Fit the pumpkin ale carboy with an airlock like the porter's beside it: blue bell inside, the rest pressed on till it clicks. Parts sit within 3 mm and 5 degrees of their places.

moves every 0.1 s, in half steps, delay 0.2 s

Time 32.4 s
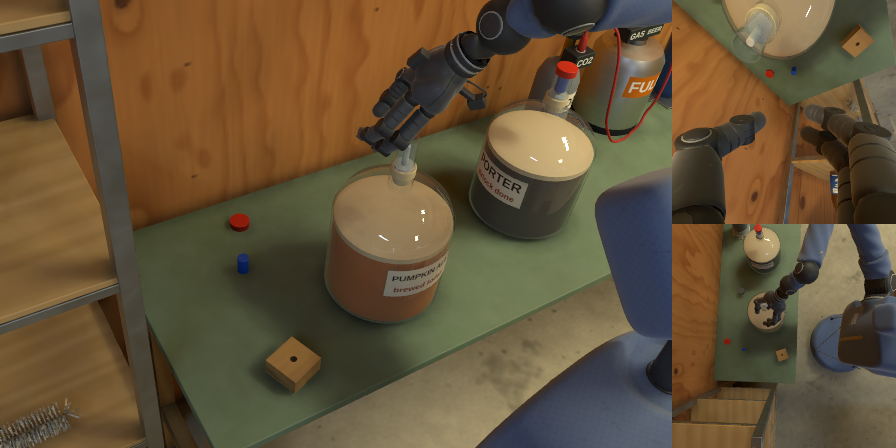C545 R533679486447582523478513403044t500466676i515533678m485532678e683600489

R421576504500500507500e424542544
R427580510498500506500e431550544
R434586514497500505500e436558544
R439590518498500506500e440562545
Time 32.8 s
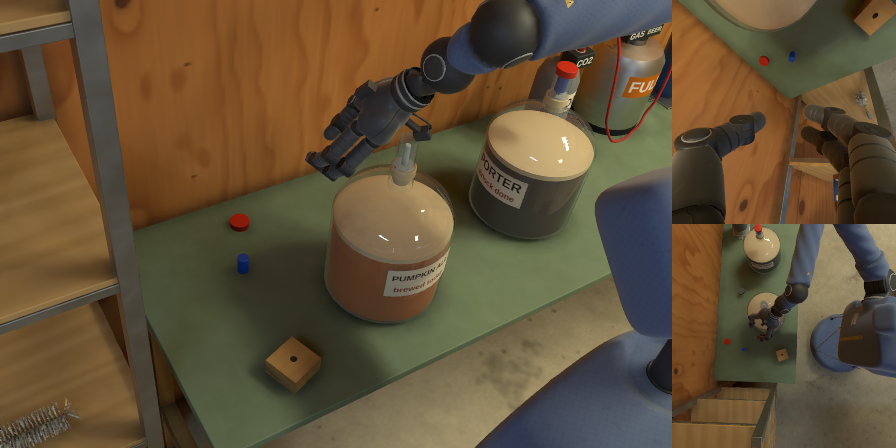C545 R513695485443579525476514404044t500466676i515533678m485533678e658606498

R444594521498500506500e444568542
R447598523500500504500e448572540
R451598528496502495500e441566533
R454598527490502482500e424554522
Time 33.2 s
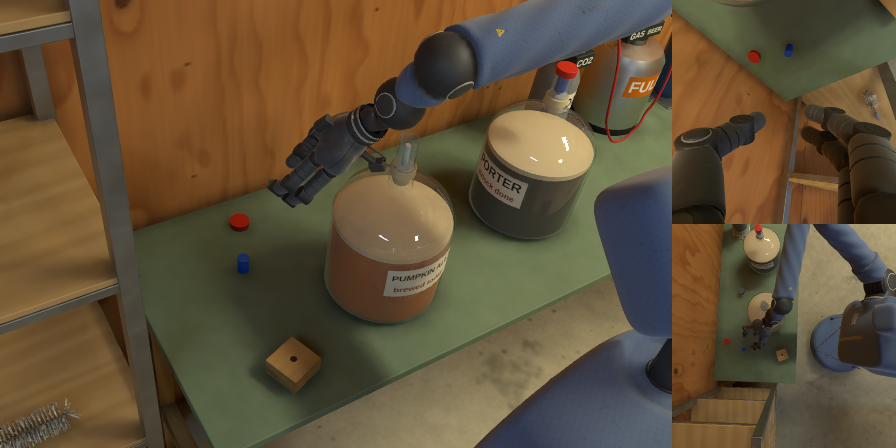C545 R499715490441577524476511404044t500466676i515533678m485533678e644619506

R457598529485500469500e402540508
R460594529482500458500e379528491
R465584528483502453500
R470576524483502453500
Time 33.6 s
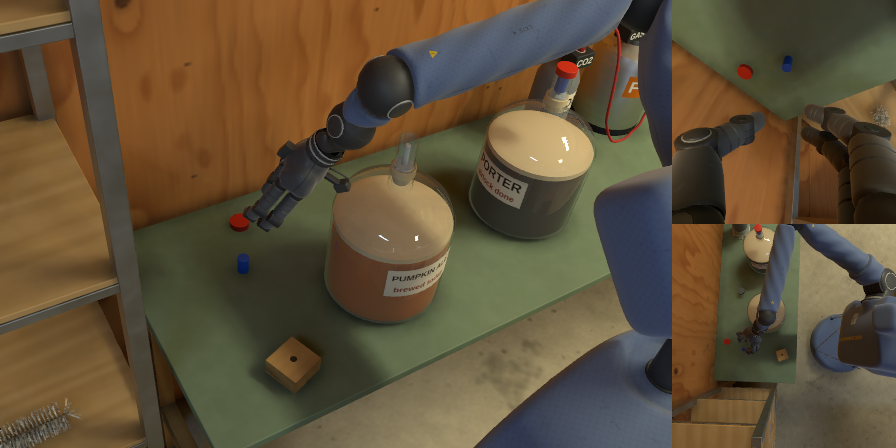C545 R489738497456589516477506403044t500466676i515533678m485533678e621627507

R478566519484502459500
R481558514488502466500
R487548508493500474500
R492536505498500482500e435520475
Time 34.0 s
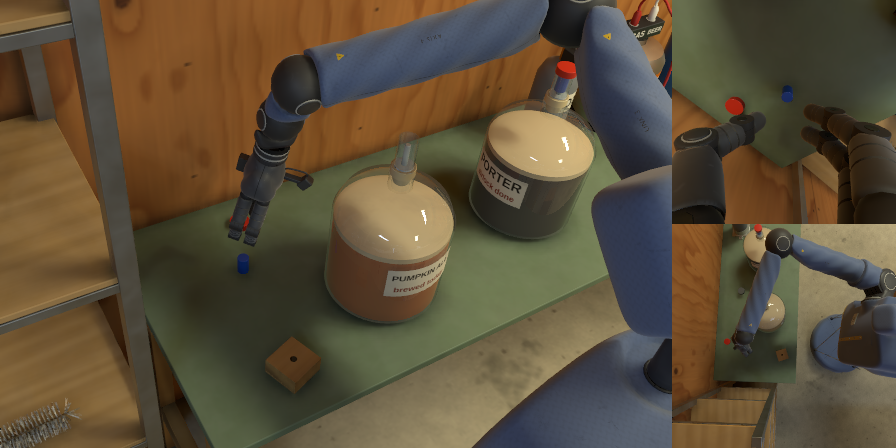C545 R484755502488599503477500403044t500466676i515533678m485533678e595634501

R497520501499500490500
R500506500
hold
hold
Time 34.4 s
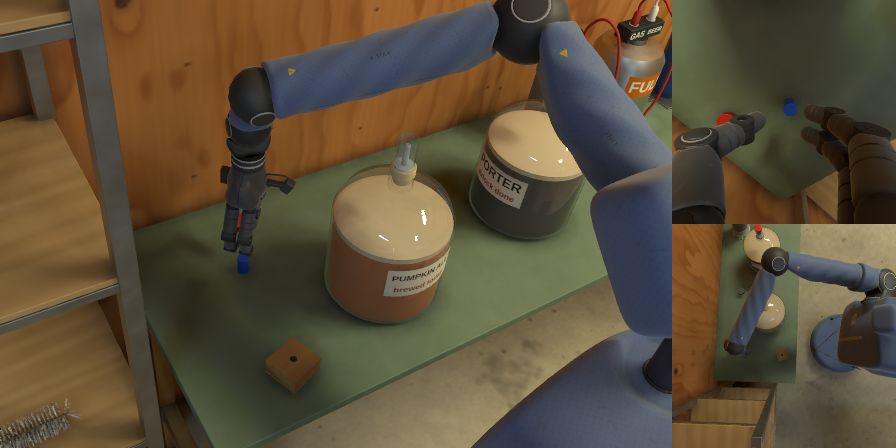C545 R483762503500600500477500403044t500466676i515533678m485533678e586637497

R498500496
R495514492
R494530491501502498500
R495538492
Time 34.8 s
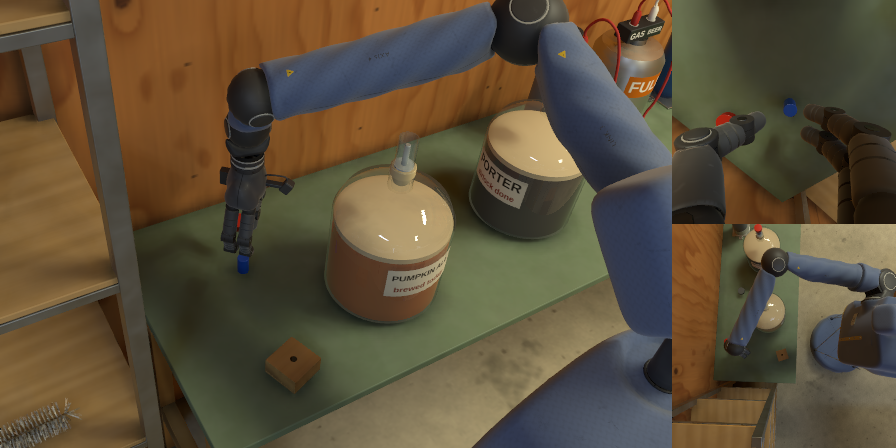C545 R483763502500600500477500403044t500466676i515533678m485533678e585638497

R495540492500500500500
R499536494
R499528497500500500500
R499520497
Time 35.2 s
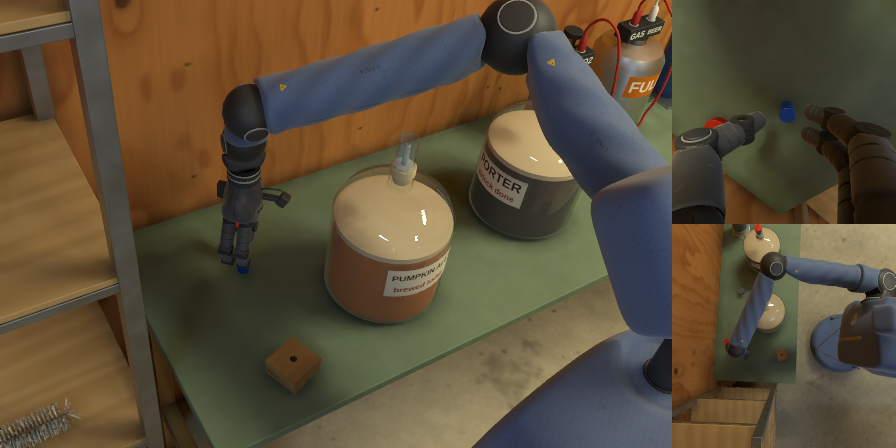C545 R482771501500600500477500403044t500466676i515533678m485533678e583643498

R499514497
hold
hold
hold
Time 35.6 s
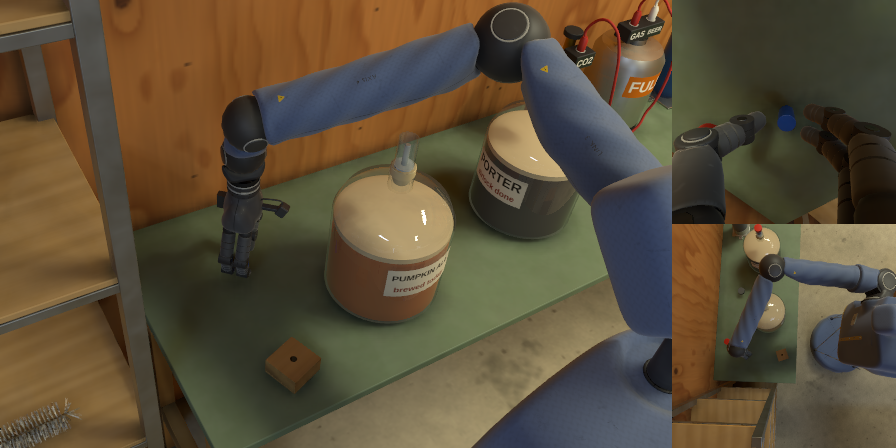C545 R482776501500600500477500403044t500466676i515533678m485533678e582647499

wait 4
Rt500504500i500496500m500495500
hold
Rt500504500i500496500
Rt500504500i500496500m500495500
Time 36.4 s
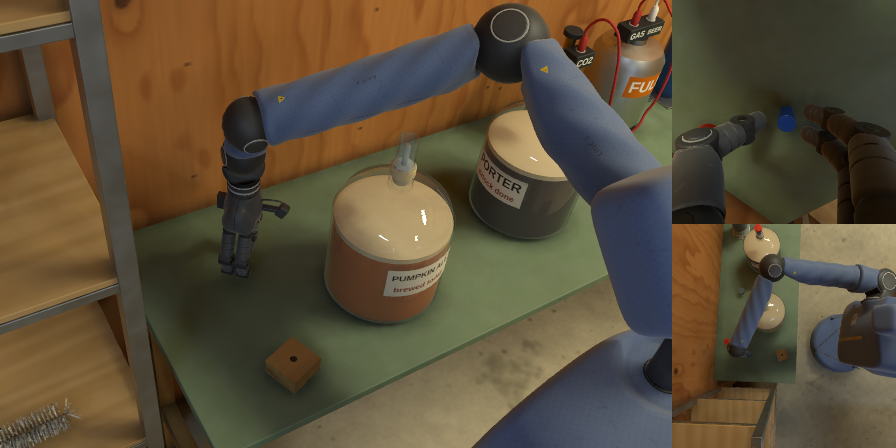C545 R482776501500600500477500403041t500468676i515531678m485531678e582646499

Rt500504500i500496500m500495500
Rt500504500i500496500m500495500
Rt500504500i500496500m500495500
Rt500504500i500496500m500495500
Rt500504500i500496500m500495500
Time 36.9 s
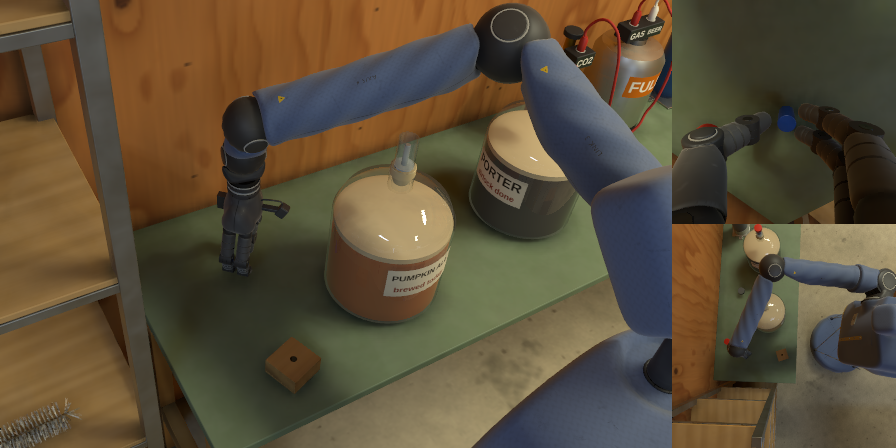C545 R482776501500600500477500403029t500473676i515526678m485524678e582646499

Rt500504500i500496500m500495500
Rt500504500i500496500m500495500
Rt500504500i500496500m500495500
Rt500504500i500496500m500495500
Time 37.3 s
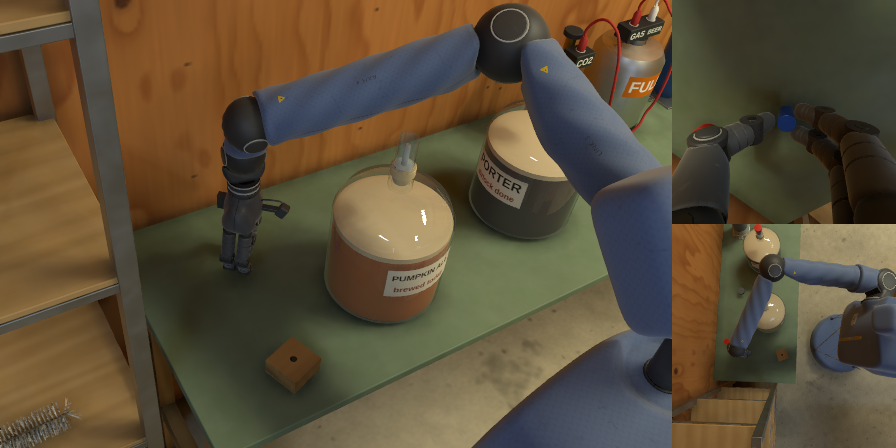C545 R482776501500600500477500403018t500479676i515521678m485518678e582646499

Rt500499501i500496501m500501500
Rt500498500i500496500m500501499
Rt500501500i500501500m500498499
Rt500505498i500499499m500495499
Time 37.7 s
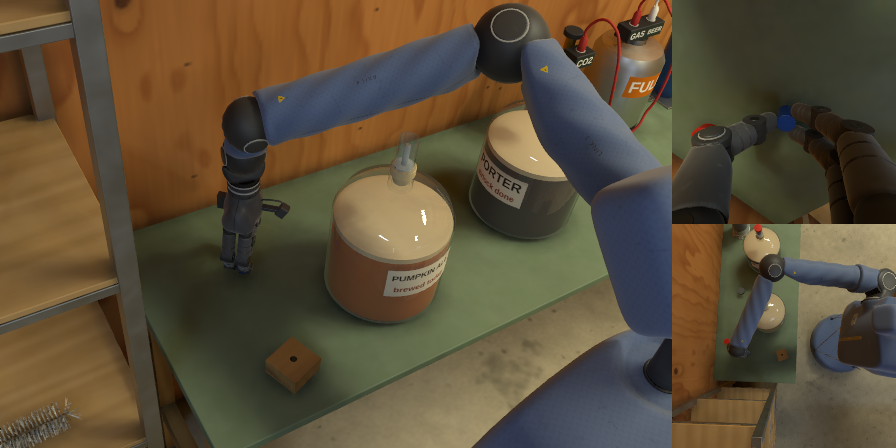C545 R482776501500600500477500403014t500480677i515517678m485516679e582646499

Rt500506498
Rm500497499
Rt500503499m500497499
Rt500504499i500498499m500496499
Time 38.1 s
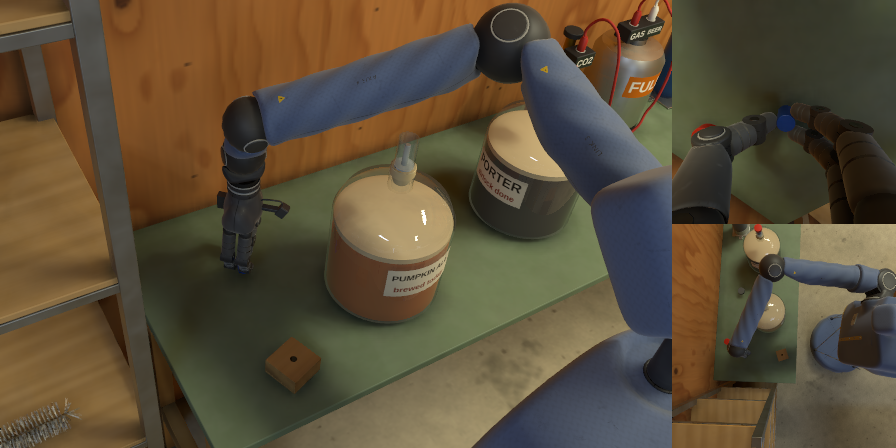C545 R482776501500600500477500403013t500481676i515517678m485516678e582646499

Ri500497499
hold
R501488498m500495498
R502472497e502482494
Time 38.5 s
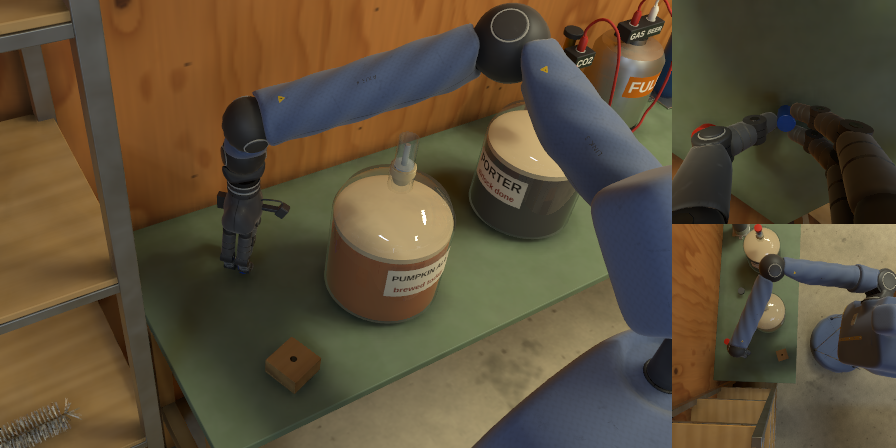C545 R482776501500600500477500403013t500481676i515517678m485515678e582646499

R502450497t500505498
R503430495
R509412497
R516398498e523442486
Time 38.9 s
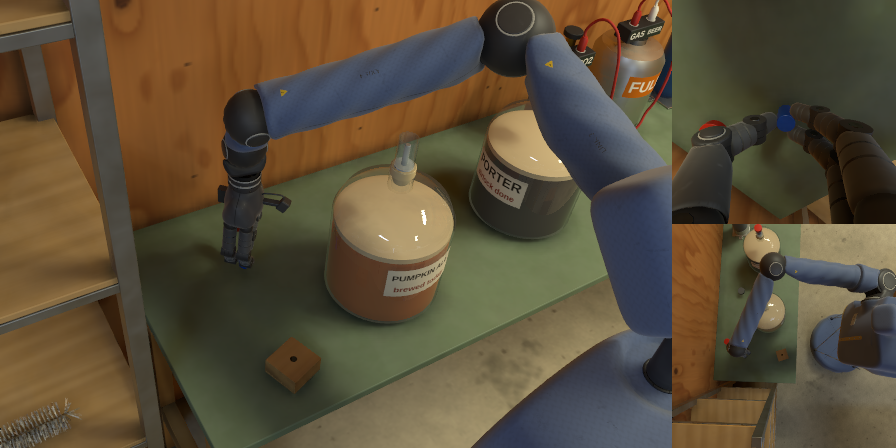C545 R482770501500600500477500403012t500481677i515516678m485515678e584642498

R521388497m500495498e529434485
R525388495t500506498i500497499m500494498e531436485
R528390497e534440484
R534394496e540442483
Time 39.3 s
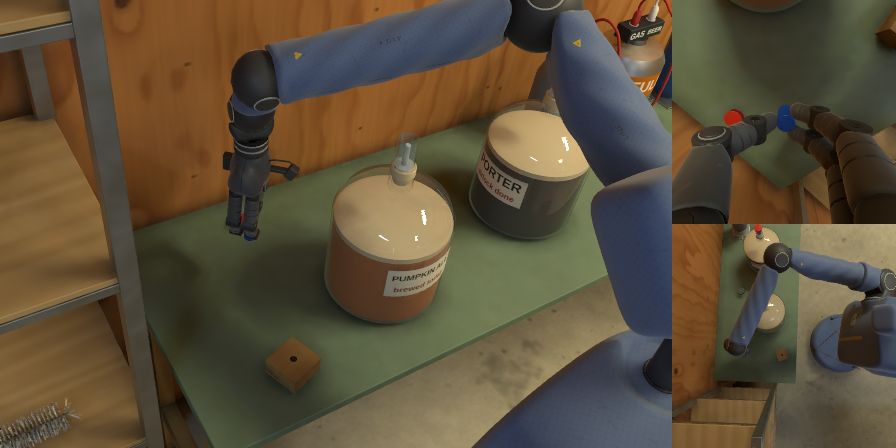C545 R487745501500600500477500403012t500481676i515516678m485515678e593624495

R539394494498500499500e542442482
R544394495e545442482
R548398495e547446483
R554402497e551448483
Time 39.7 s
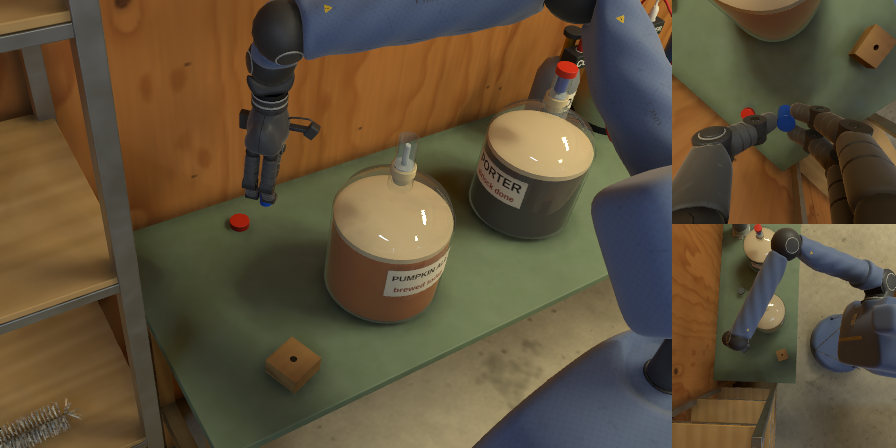C545 R493725500499600500477500403012t500481676i515516678m485515678e601614492

R558404495e555450481
R564406494e561450480
R570412495498502499500e564454482
R577418495e569458482
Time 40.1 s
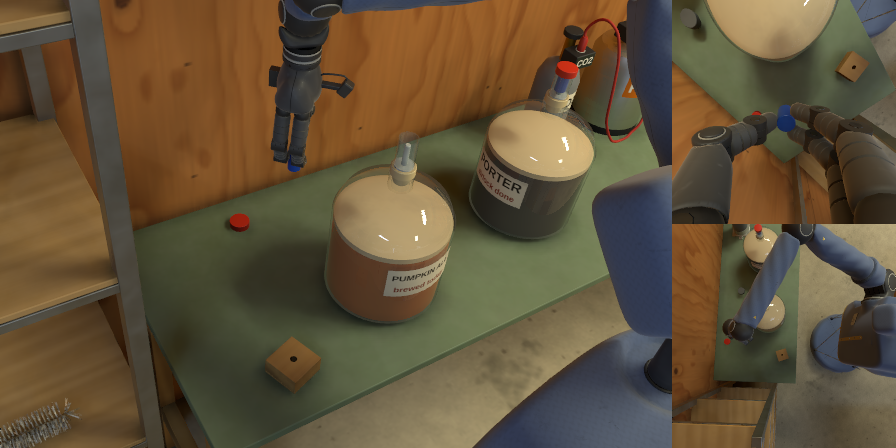C545 R506703500499600500477500403012t500481676i515516678m485515678e615601488

R581424496e571448467
R587430494499500497500e575428439
R588438493e575418420
R587450494e573436431
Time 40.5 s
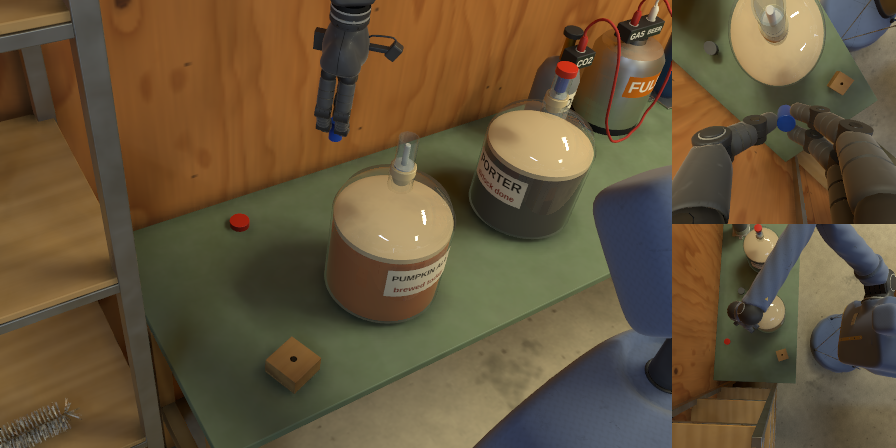C545 R525683499499600499476499403012t500481676i515516678m485515678e637585478

R580464494e570466462
R570480498e562488485
R555492500
R537502498
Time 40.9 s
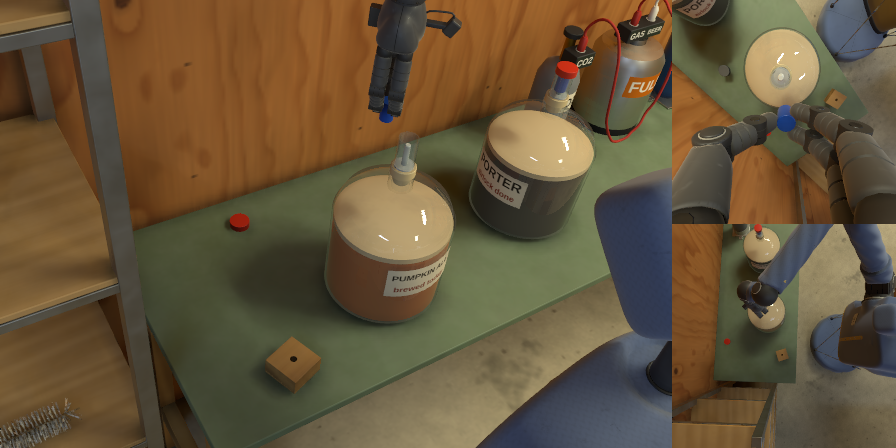C545 R542674497499600500476499403012t500481676i515516678m485515678e650576468

R519504496
R506502494
hold
hold
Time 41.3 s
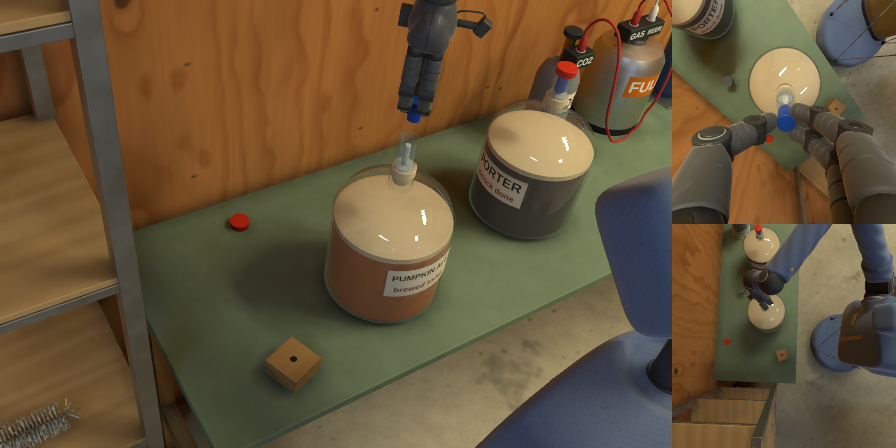C545 R551674498500600499476499403012t500481676i515516678m485515678e659576468

hold
R498508496
R495518497
R495524497
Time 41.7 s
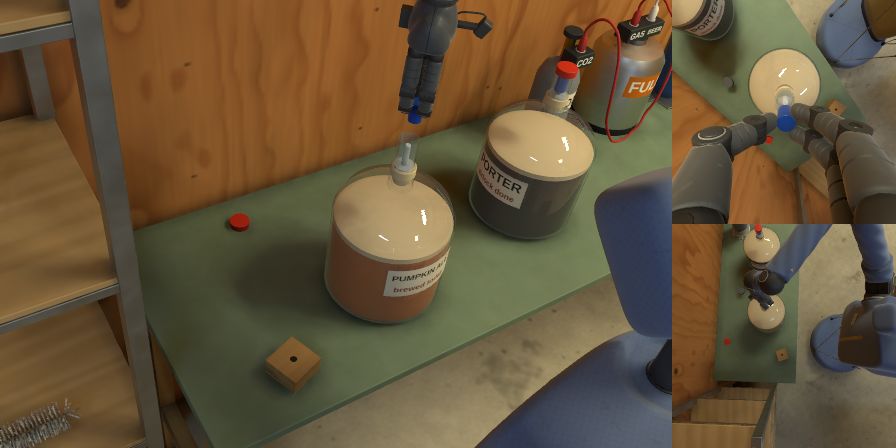C545 R551674498500600499476499403012t500481676i515516678m485515678e659576468

R497528498
R499526497
R499524497
R499520497e500510512
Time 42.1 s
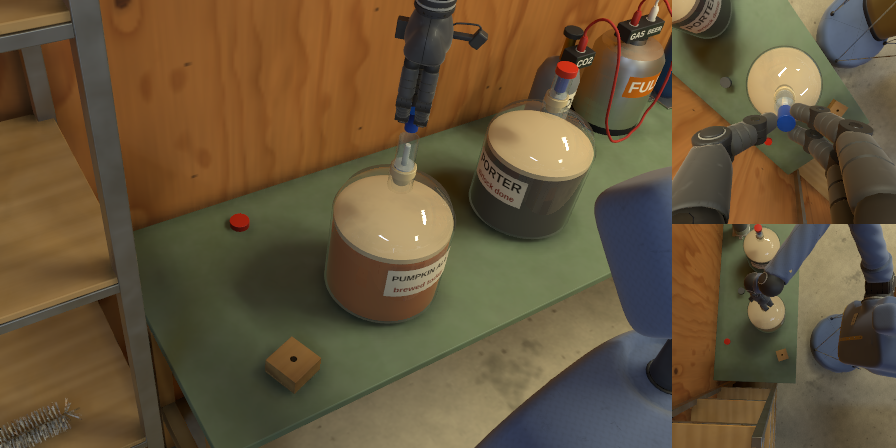C545 R551680498500600499476499403012t500481676i515516678m485515678e658579472

R498518496e501508510
R498516496e500510512
R499514497e501510513
R499508497e502508508
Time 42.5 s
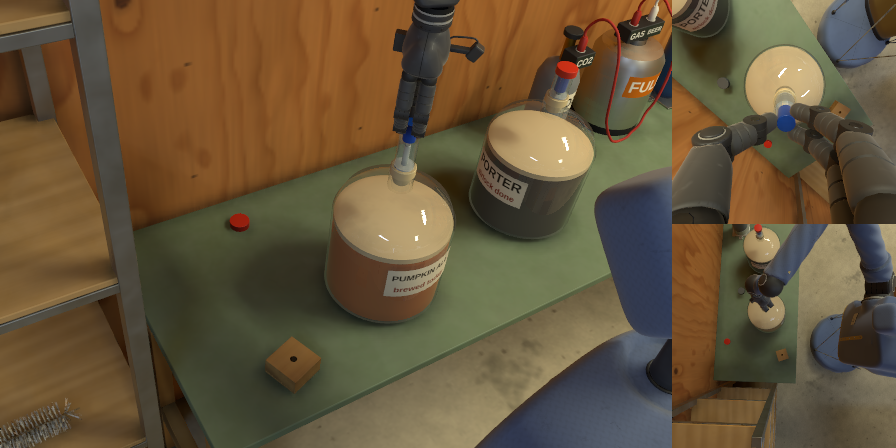C545 R551685497500600499476499403012t500481676i515516678m485515678e658580474

R499504497e501506506
hold
Rt500505498m500493497
hold
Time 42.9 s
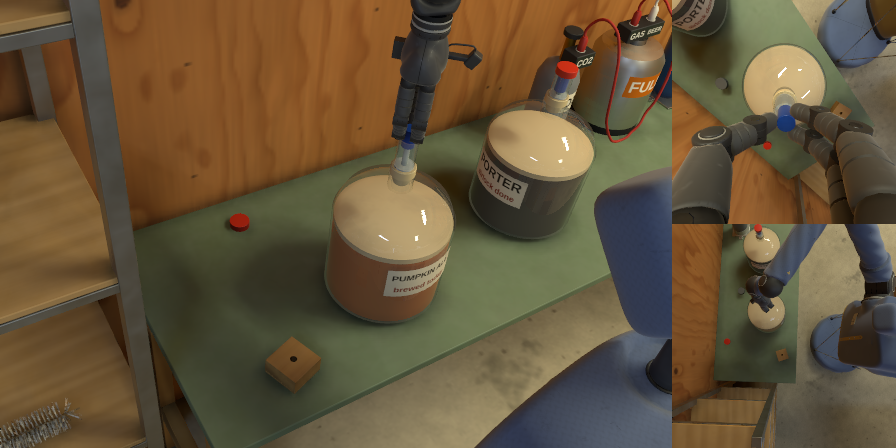C545 R551688498500600499476499403012t500481676i515516678m485515678e658581475

hold
Rt500503499i500499500m500497499
Rt500501500i500501500m500501500
Rt500499500i500502500m500502500
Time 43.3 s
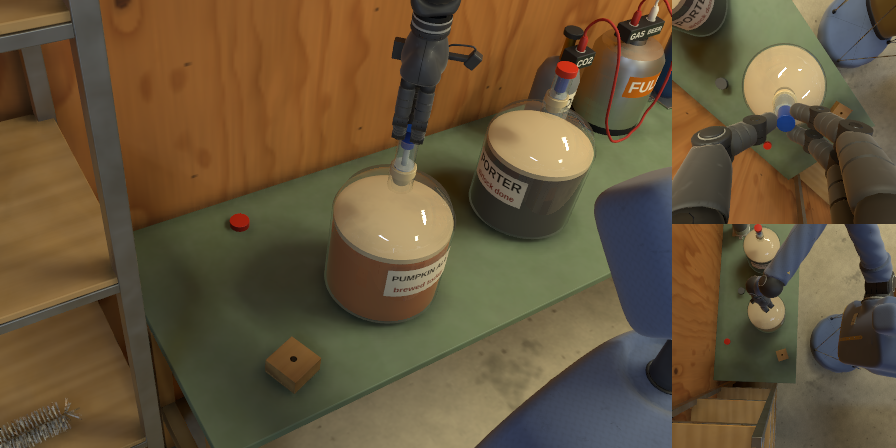C545 R551687498500600499476499403012t500481676i515516678m485515678e658581475

Rt500497500i500503500m500503500
Rt500496500i500504500m500503500
Rt500493500i500507500m500509500
Rt500495500
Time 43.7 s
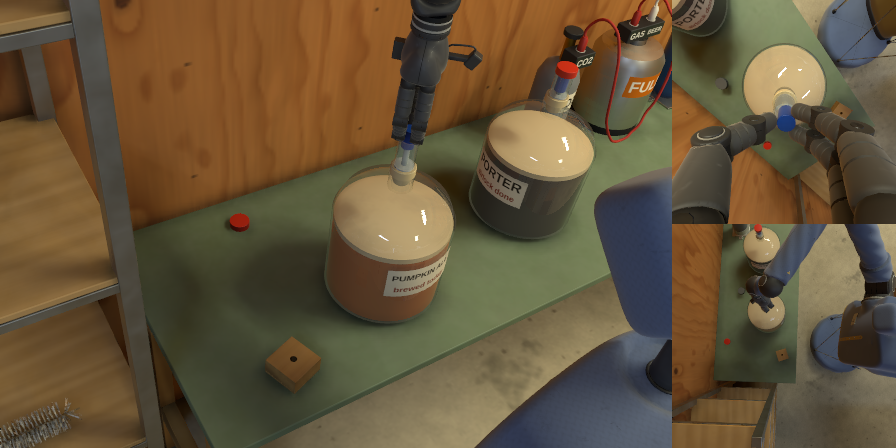C545 R551687498500600499476499403017t500479677i515519678m485518678e658581475

Rm500506500
Rm500502500
Ri500501500
hold
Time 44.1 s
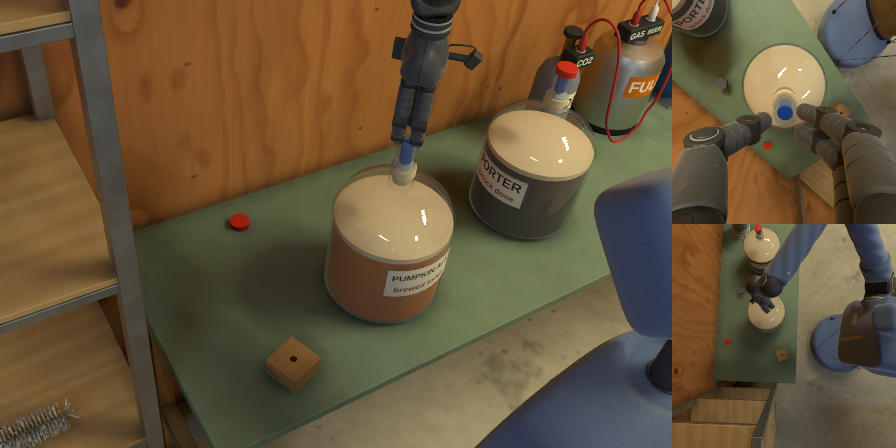C545 R551687498500600499476499403029t500474677i515524678m485525678e658581475

hold
hold
R499480497t500491500i500509500m500508500
R494460498501500503500t500486500i500514500m500514500
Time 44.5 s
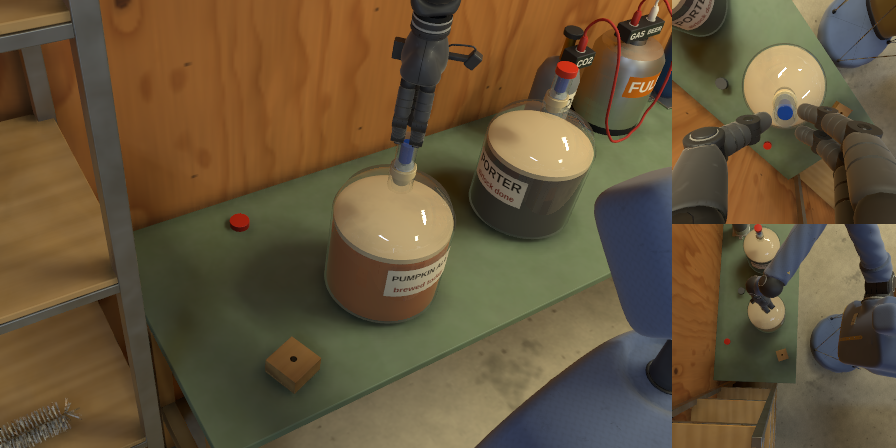C545 R551687498500600499476499403030t500473677i515525678m485526678e658581475

R477452506503502509500
R457454515507504519500
R432462528513504532500e532520521
R415474536516504541500t500499500e541536536
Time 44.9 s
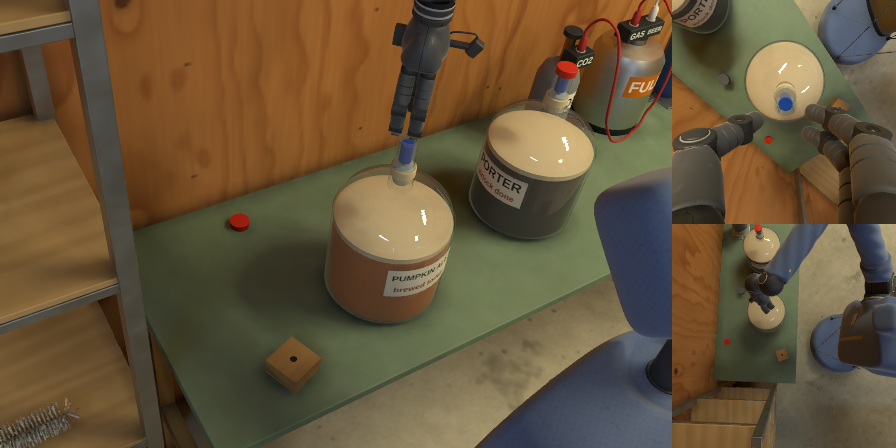C545 R549681498497600500476499403052t500462677i515536678m485536678e659580473

R411490538516506549500e548556555
R411508538514506552500e551570564
R416524538512504551500e544578569
R417540537510504547500e528584571
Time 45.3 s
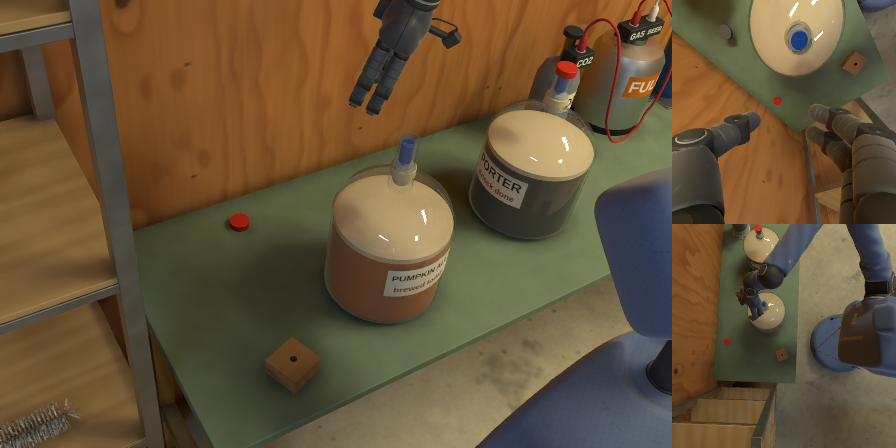C545 R528676508465593513471502404057t500459677i515539678m485539678e668590483

R418556535505506537500e500580567
R424570532501506524500e474572559
R430582531497506515500e458566554
R437588528496506509500e450564548
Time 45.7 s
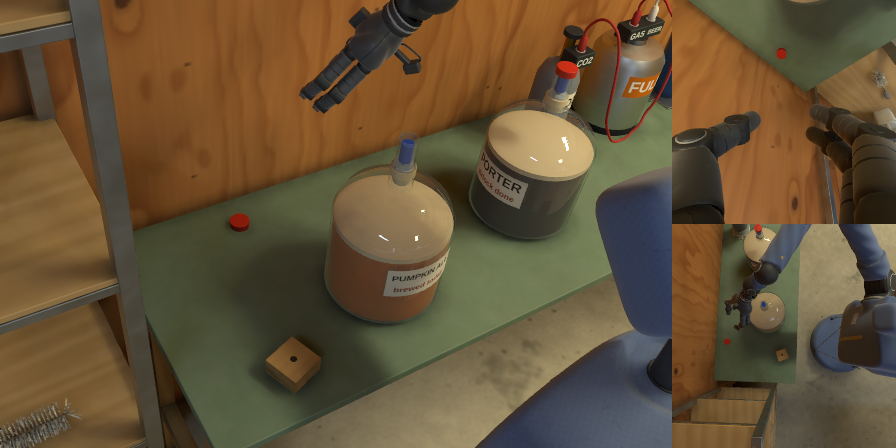C545 R510685517441579519467498406057t500459677i515539678m485539678e666605496

R442594527496506507500e449564546
R447598523494504506500e450568544
R453602522494506506500e452570541
R458606521494506501500e446568536
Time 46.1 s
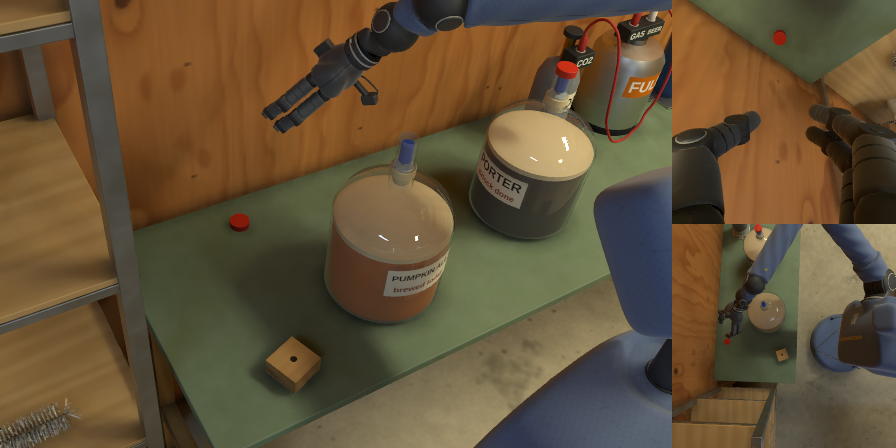C545 R498703524438576519463493407057t500459677i515539678m485539678e657614503

R459606519491506485500e415548521
R460606517486506467500
R461602516483508456500e353552503
R468598513485508450500e341580502
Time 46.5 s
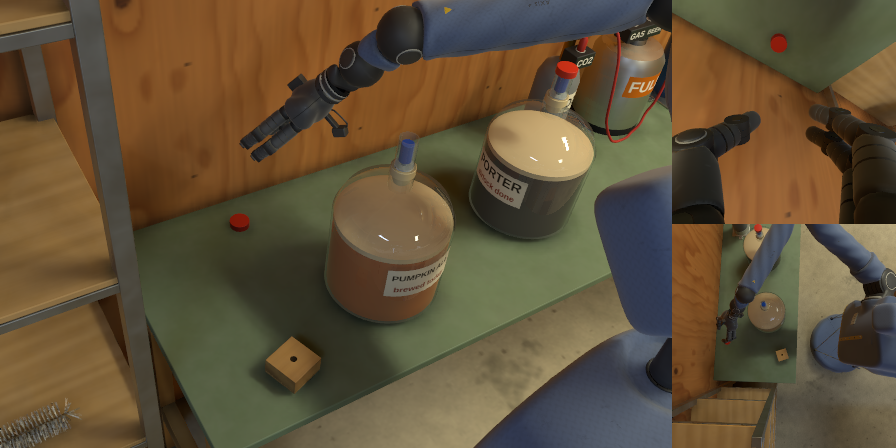C545 R487729530444581516458488410057t500459677i515539678m485539678e634627509

R476590508485506452500e346578491
R480578506487504458500e352556471
R483568504491504463500e358542458
R486564503495504468500e370540454
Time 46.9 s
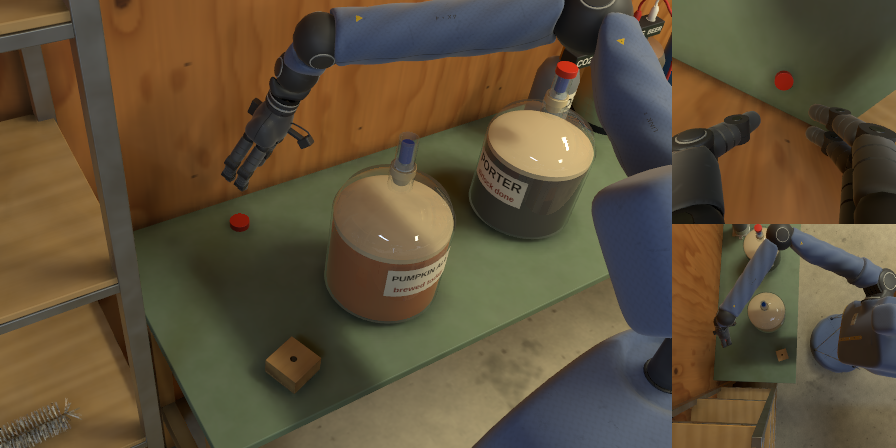C545 R482749533472596507451492413058t500459677i515539678m485539678e610639509

R489554502496504476500
R493542500496502483500
R497524498499502490500
R499508497
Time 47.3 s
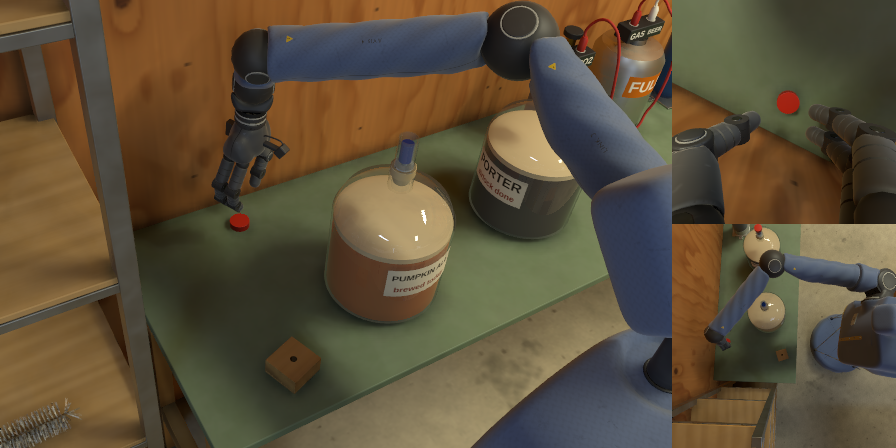C545 R479764534495600500448498415058t500459677i515539678m485539678e585647501

hold
hold
hold
R497516493
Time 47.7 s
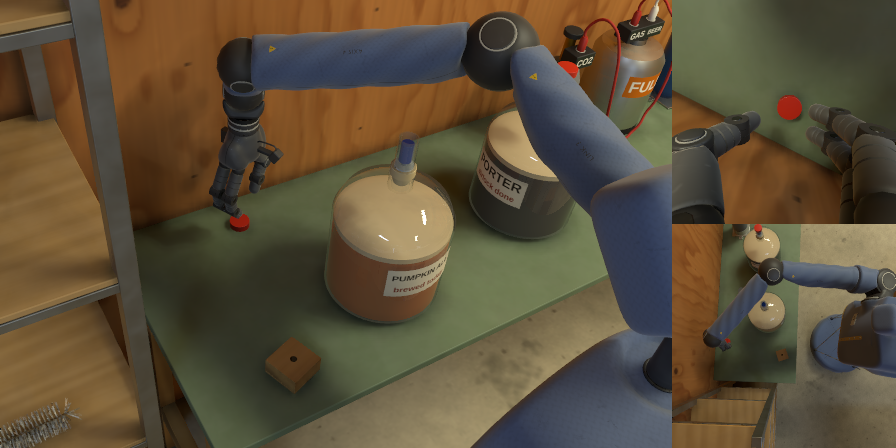C545 R479767534500600499447499415058t500459677i515539678m485539678e579650498

R494532491501498498500
R494540491
R495540492
R499538494
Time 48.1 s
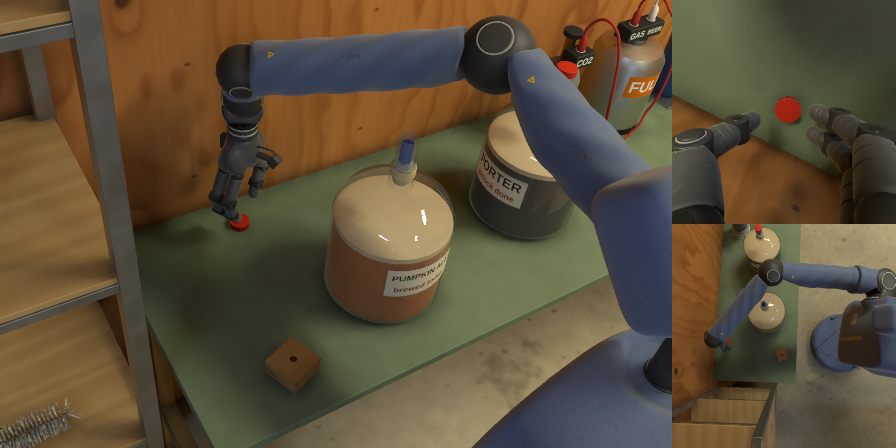C545 R478772533501600500448500415058t500459677i515539678m485539678e577654498

R499530497
R501520498
R501512498
R499504497
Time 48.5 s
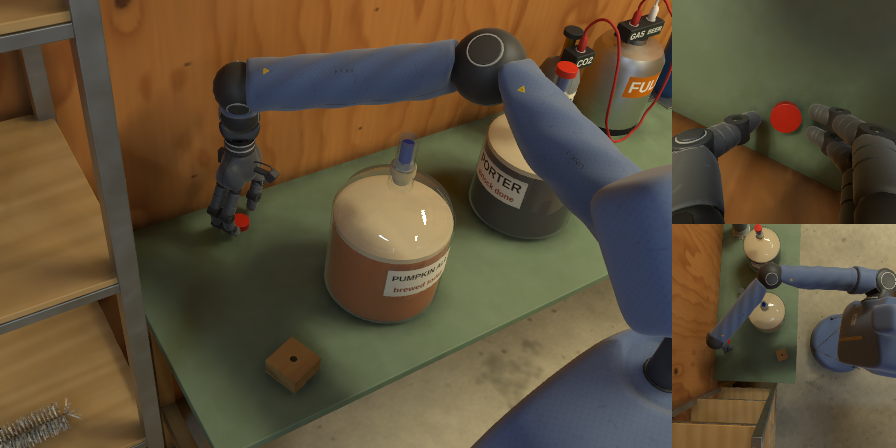C545 R478780532501600500448500415058t500459677i515539678m485539678e576659499

R499500497
hold
hold
R499502497t500505500i500496500m500495500
R499504497
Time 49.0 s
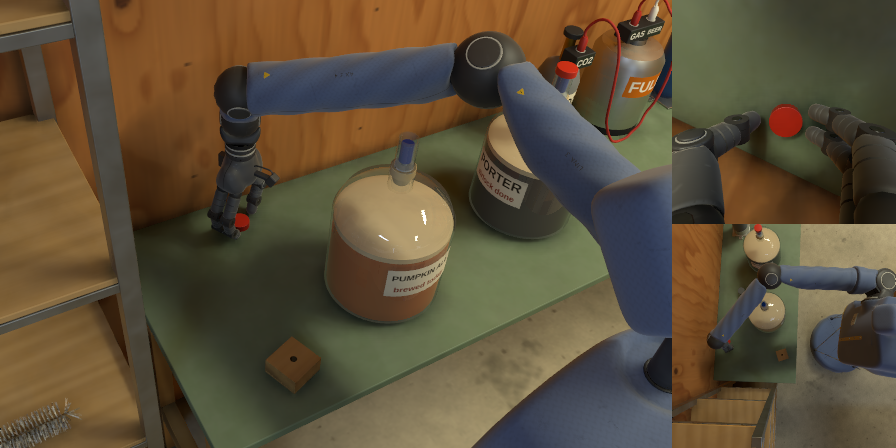C545 R478781532500600500448500415057t500459677i515539678m485539678e577659499

Rt500505500i500496500
Rt500505500i500496500m500496500
Rt500505500i500496500m500496500
Rt500505500i500496500m500496500
Rt500505500i500496500m500496500
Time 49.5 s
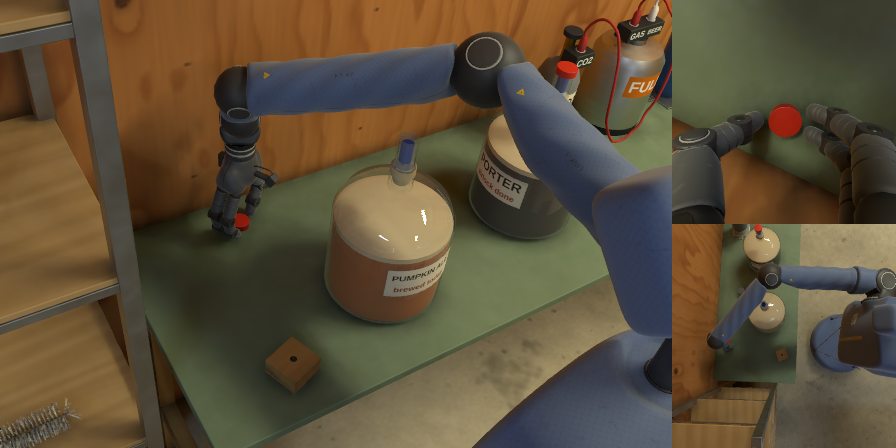C545 R478781532500600500448500415049t500464677i515535678m485535678e577659499

Rt500505500i500496501m500496501
Rt500506500i500496501m500496501
Ri500496500m500495500
Rt500506500i500495500m500495500
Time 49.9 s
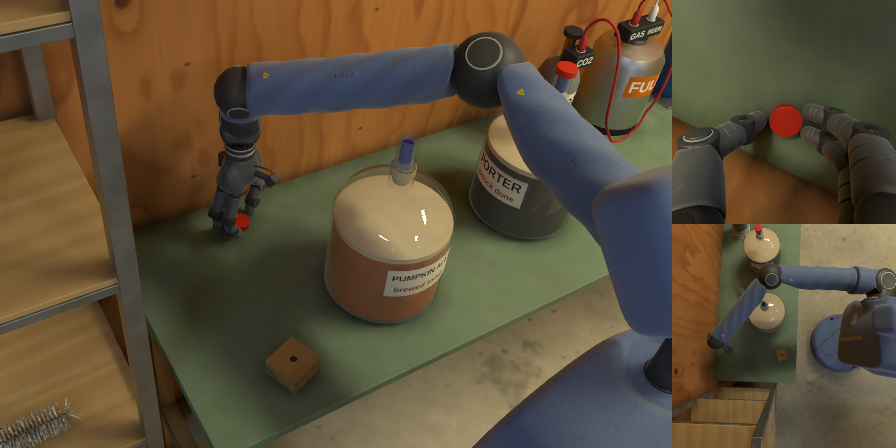C545 R478781532500600500448500415041t500469677i515531678m485532678e576659499

Rt500506500i500495500m500494500
Rt500501500i500499500m500499500
Rt500509497i500493498m500493498
Rt500518493i500486496m500486496
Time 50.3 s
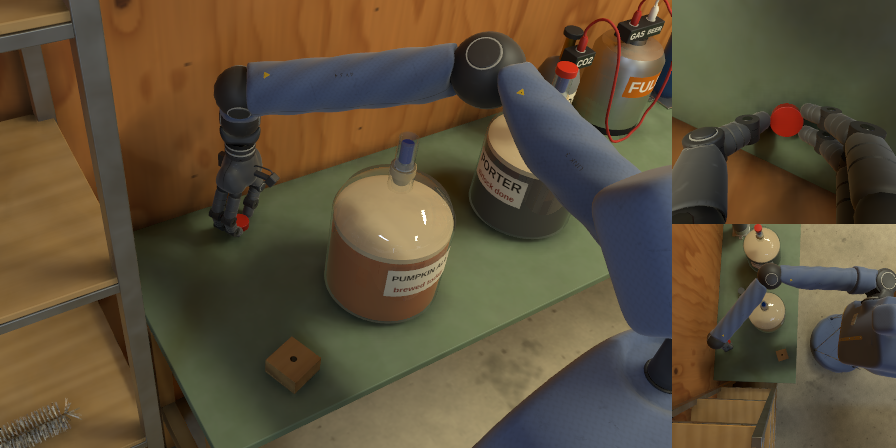C545 R478781532500600500448500415035t500472677i515529678m485530678e577659499

R501502498t500525490i500481494m500481494
R501486498
R504464498i500481494m500480494e500476493
R509434494
R514412490
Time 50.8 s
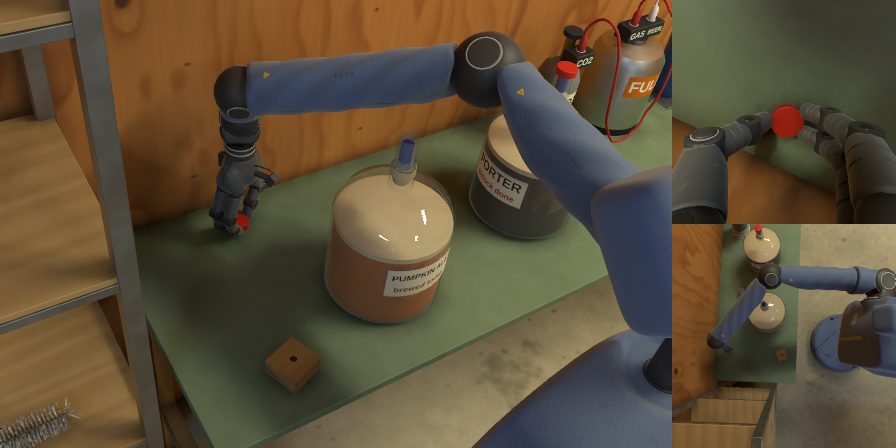C545 R478780532500600500448500415032t500474676i515528678m485529678e577659499

R521396490
R528388487498502499500
R532386483
R534386481e540430490
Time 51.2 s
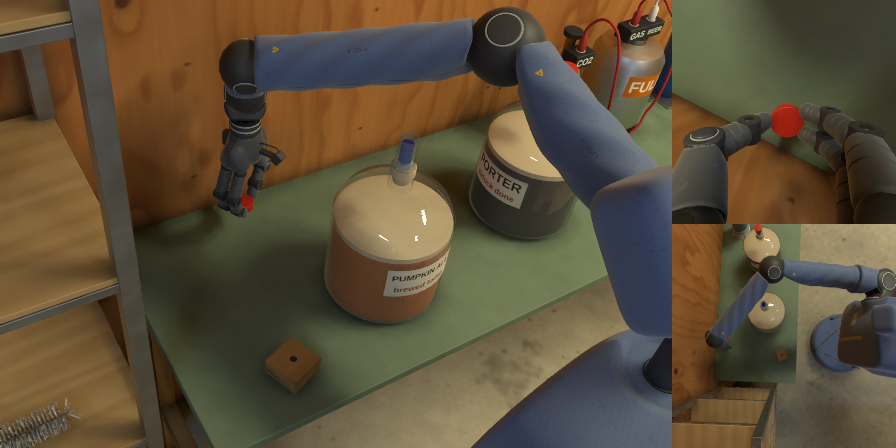C545 R481763531500600500448500415031t500474676i515528678m485528678e582646499

R539388480498502499500e543430489
R541390477e545436489
R547392475498502499500e547440490
R551394473e551440488
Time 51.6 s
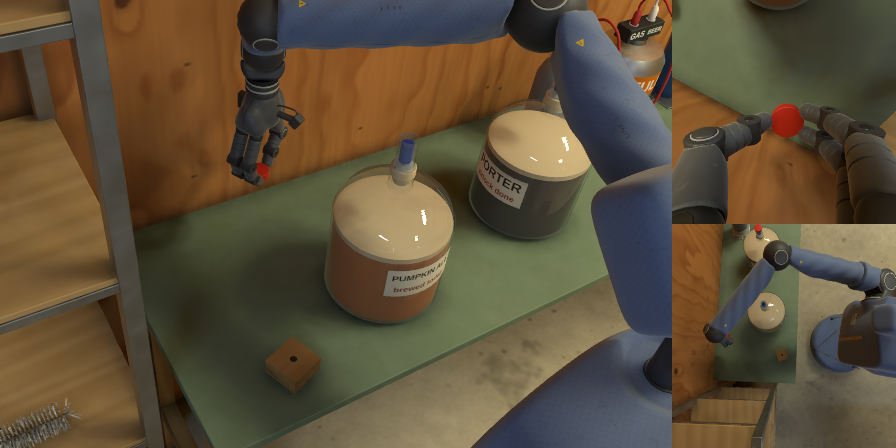C545 R490735527499600500447500415031t500474676i515528678m485528678e596626497

R555398471e552442486
R557400470497502498500e556444484
R563402469e562448485
R568406465e567446481
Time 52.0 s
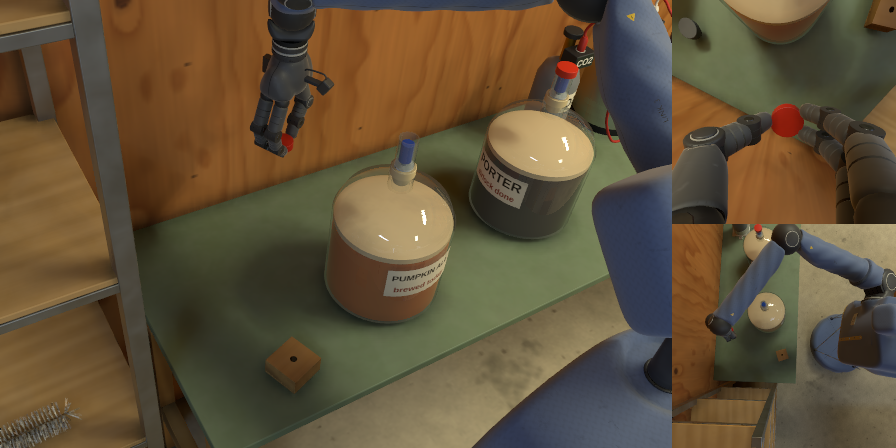C545 R500714522499600500446500416031t500474676i515528678m485528678e607615495

R572416463498502499500e567432467
R572424463e569434464
R575430461e572434458
R578440460497502498500e575442461
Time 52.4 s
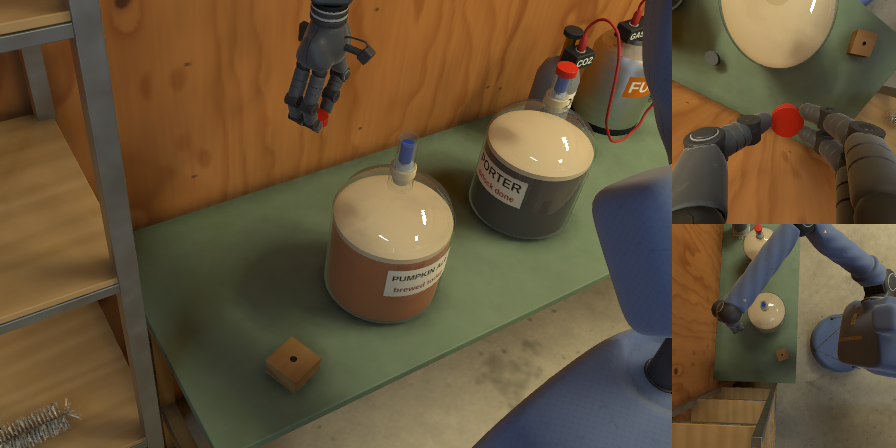C545 R517692514499600499445499417031t500474676i515528678m485528678e627597488

R582448458e580446457
R587458458e586438441
R581472459e580450447
R572484463e572476473
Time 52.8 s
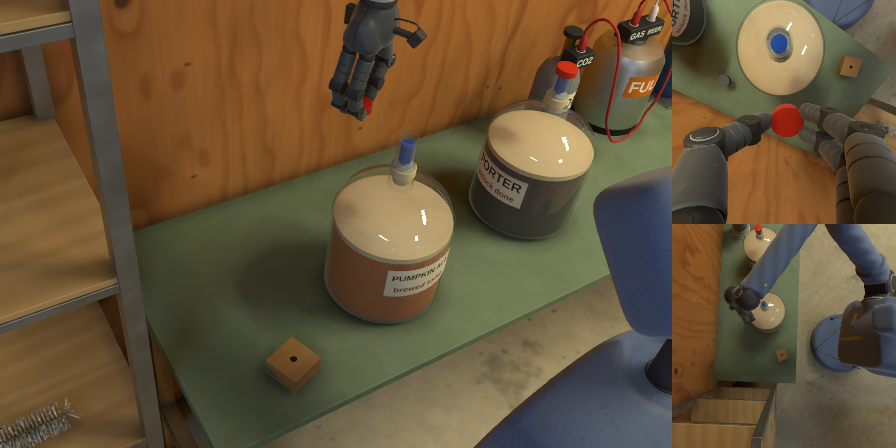C545 R535680505498600499444498417031t500474676i515528678m485528678e646583477

R553500473498502499500e555498495
R532510483e537506505
R516510489
R505502492498500499500
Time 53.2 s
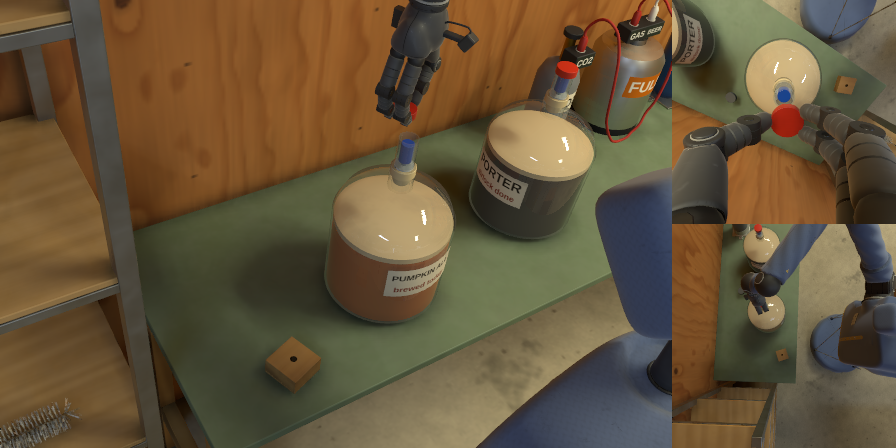C545 R550678499498600499444498417031t500474676i515528678m485528678e659580473

hold
R499498497
hold
R499504497
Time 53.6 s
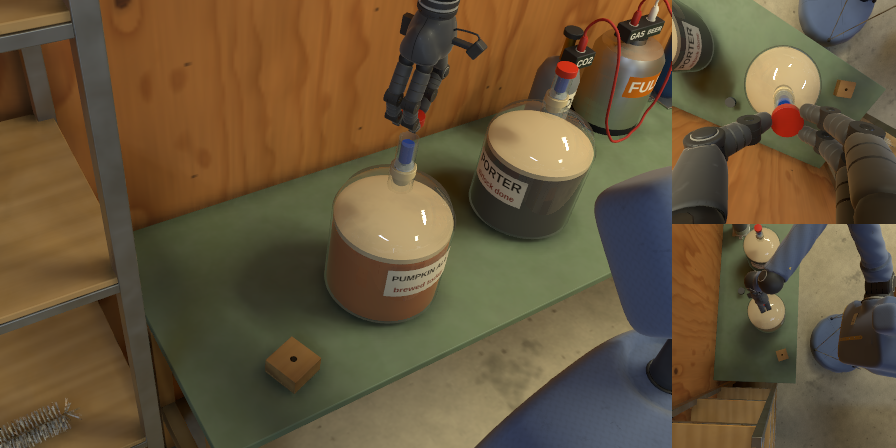C545 R551679498499600498444497417031t500474676i515528678m485528678e660580473

R499514497
R500522500
R500524500
R499524497
